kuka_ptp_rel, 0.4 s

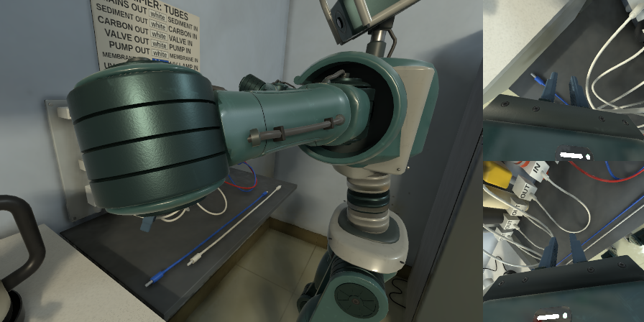R joints 92 6 -86 110 -113 96 -43, 401 64 244, 44 6 -90, -52 -80 -30, 24. L joints 88 81 -106 129 -124 66 -91, 403 346 125, 39 9 -92, 52 -84 14, 24. Torso joints 484. Base. Camera -10 631 427, 49 -82 -30, -85 -52 4

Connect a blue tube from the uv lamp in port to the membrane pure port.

R: PTP_REL {A1 -0.18, A2 7.11, A3 -8.07, A4 10.41, A5 3.16, A6 2.10, A7 18.20}
L: PTP_REL {A1 -1.70, A2 -1.24, A3 -2.63, A4 3.37, A5 -4.83, A6 7.81, A7 19.16}
